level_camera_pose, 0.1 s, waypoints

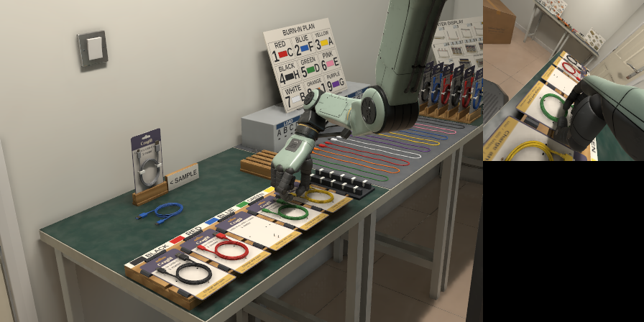R 114 641 1339, -4 100 -3, -70 -5 -71, 8, tips 22 37 129, 24 76 131, 8 52 90, -13 48 79. Base. Camera 679, -1 37 93, 100 4 0
R528660585496600497430495429008t500500500i500500500m500500500r500500500 B500500500

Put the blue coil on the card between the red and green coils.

R517656587509600499416507446008
